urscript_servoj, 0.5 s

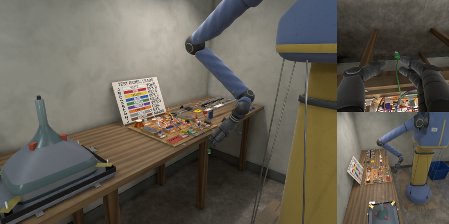R joints -8 64 -103 112 72 -65 33, 7 -531 692, 16 -47 -87, 99 12 12, 35, tips 0 -30 176, 15 28 178, -15 28 178. Torso joints 922. Base. Camera 953 210 1232, -59 -75 -29, -79 61 0
servoj([-0.1464, 1.1170, -1.7931, 1.9610, 1.2543, -1.1336, 0.5733])
rq_move(196)
set_thumb([0.000, -0.030, 0.176])
set_index([0.015, 0.028, 0.178])
set_middle([-0.015, 0.028, 0.178])
set_torso([0.922])
set_base([0.000, 0.000, 0.0000])

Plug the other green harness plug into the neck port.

servoj([-0.1569, 1.1094, -1.8039, 1.9582, 1.3148, -1.0993, 0.5166])
rq_move(197)
set_base([0.000, 0.000, -0.0001])
